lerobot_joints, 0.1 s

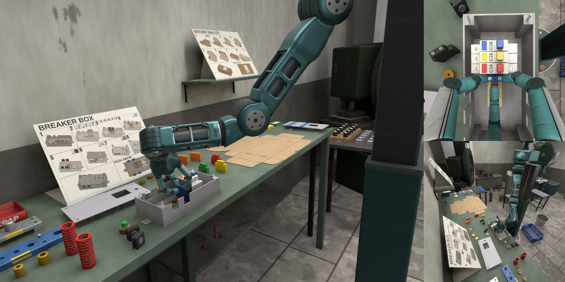R joints -48 31 58 -55 -97 -109, 445 218 52, -1 -41 -91, -83 51 -22, 23, tips 0 -24 152, 22 13 152, -9 5 147. Torso joints 786. Base. Camera -150 811 433, 58 -77 -27, -81 -59 -6
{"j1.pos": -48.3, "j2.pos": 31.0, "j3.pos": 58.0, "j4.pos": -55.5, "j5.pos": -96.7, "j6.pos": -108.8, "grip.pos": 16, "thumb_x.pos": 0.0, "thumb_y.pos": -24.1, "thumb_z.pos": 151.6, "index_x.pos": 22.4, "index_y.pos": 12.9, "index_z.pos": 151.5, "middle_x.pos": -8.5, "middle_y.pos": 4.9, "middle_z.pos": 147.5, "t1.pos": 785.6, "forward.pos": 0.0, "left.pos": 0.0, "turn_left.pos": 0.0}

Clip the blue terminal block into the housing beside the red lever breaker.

{"j1.pos": -48.1, "j2.pos": 30.8, "j3.pos": 55.6, "j4.pos": -54.6, "j5.pos": -95.0, "j6.pos": -106.9, "grip.pos": 6, "thumb_x.pos": 0.0, "thumb_y.pos": -15.1, "thumb_z.pos": 148.6, "index_x.pos": 9.7, "index_y.pos": 6.1, "index_z.pos": 147.1, "middle_x.pos": -8.4, "middle_y.pos": 5.0, "middle_z.pos": 147.5, "t1.pos": 784.6, "forward.pos": 0.0, "left.pos": 0.0, "turn_left.pos": 0.0}
